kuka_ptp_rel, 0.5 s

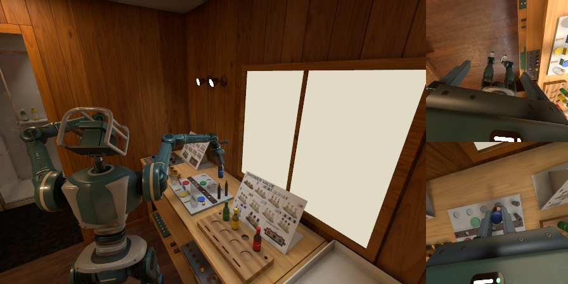R joints 109 5 99 75 -107 -65 -12, 453 -631 277, 15 -32 -94, -92 -39 -1, 20. L joints 136 30 -104 94 -50 98 -119, 401 116 435, 0 0 -100, 0 -100 0, 110. Torso joints 467. Base. Camera -795 -366 893, 93 -15 -34, -16 -99 0

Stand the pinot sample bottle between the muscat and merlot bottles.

R: PTP_REL {A1 9.49, A2 0.17, A3 -3.74, A4 17.70, A5 -0.76, A6 1.44, A7 -19.49}
R: GRIP(0.1)
L: PTP_REL {A1 -0.02, A2 -0.03, A3 -0.01, A4 -0.07, A5 0.00, A6 0.02, A7 -0.04}
